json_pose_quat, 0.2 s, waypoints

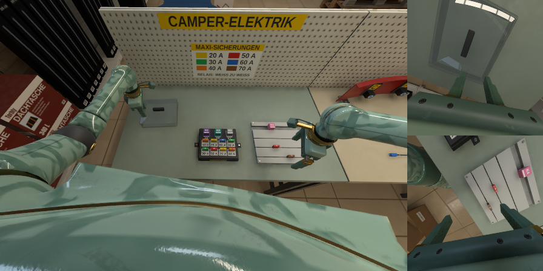R 344 -295 171, 0 1 -100, 99 -14 0, 110. L 481 383 97, 0 0 -100, -93 -37 0, 40. Base. Camera 82 11 686, 47 8 -88, 17 -99 0
{"right": {"position": [0.344, -0.295, 0.171], "rotation": [0.002, -0.755, -0.656, -0.005], "gripper": 0.110}, "left": {"position": [0.481, 0.383, 0.097], "rotation": [0.000, 0.827, -0.562, 0.000], "gripper": 0.040}, "base": [0.000, 0.000, 0.000]}

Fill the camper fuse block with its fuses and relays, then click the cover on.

{"left": {"position": [0.481, 0.384, 0.096]}, "base": [0.002, 0.020, -0.094]}
